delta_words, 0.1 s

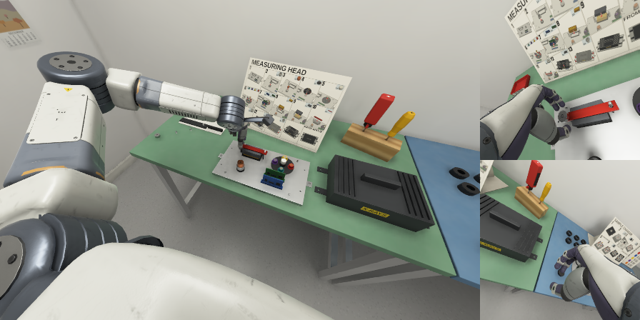R 554 319 62, 0 100 0, 57 0 82, 28, tips 15 26 125, 24 68 125, 7 68 125, -10 40 66, -21 40 60. L 6 435 473, 0 100 0, -12 0 -99, 38, tips 15 -21 124, 24 -73 125, 7 -73 125, -10 -40 66, -21 -39 59. Base. Head 23 49. Camera 507, 0 76 66, 100 0 0

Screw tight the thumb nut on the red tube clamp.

R right 0 open 1t500500500i500500500m500500500l500500500 L right 1 ccw 27t500500500i500500500m500500500r500500499l500500500 B500500500 E499500
